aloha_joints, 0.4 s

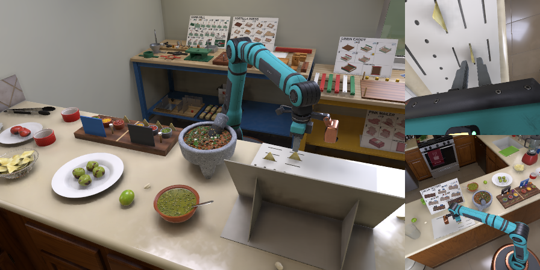R joints -61 8 88 0 85 -46, 390 590 74, 0 -1 -100, -96 -29 0, 18. Base. Camera 1301 983 738, -60 -59 -54, -68 73 -5
[-1.062, 0.132, 1.534, -0.003, 1.479, -0.800, 0.16, 0.000, 0.000, 0.000]

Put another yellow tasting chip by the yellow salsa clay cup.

[-1.064, 0.138, 1.585, 0.000, 1.416, -0.799, 0.16, 0.000, 0.000, 0.000]
